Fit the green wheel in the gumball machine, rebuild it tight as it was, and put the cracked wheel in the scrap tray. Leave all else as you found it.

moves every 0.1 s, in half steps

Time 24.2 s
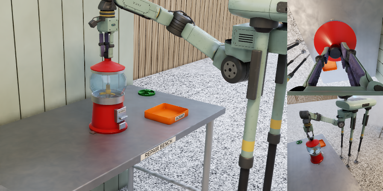C517 R469575646500600500436500577029e545548679

R496498501498382501500e497502499
R496498501500380500500e501494497
R496498501500378500500
R496498501500380500500e496504499
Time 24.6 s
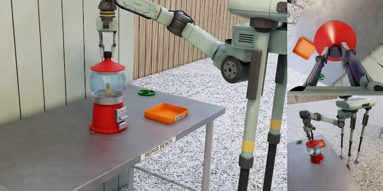C517 R469575646500600500401500488029e545548679

R496498501500378500500e501494497
R496498501500378500500
R496498501500380500500e495506498
R496498501500380500500e499492496
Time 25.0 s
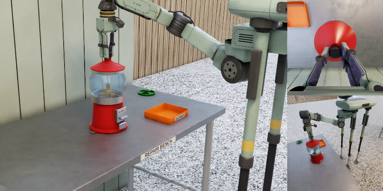C517 R469575646500600500437500422029e545549679

R496498501500378500500
R496498501500388500512
R496498499501428502500
R497500499500472500500
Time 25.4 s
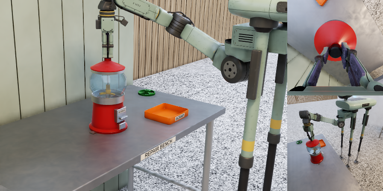C517 R468575646500600500515500401032e545550679

R500500500
R500500500500508500500
R500500500500548500500
R500500500500592500500
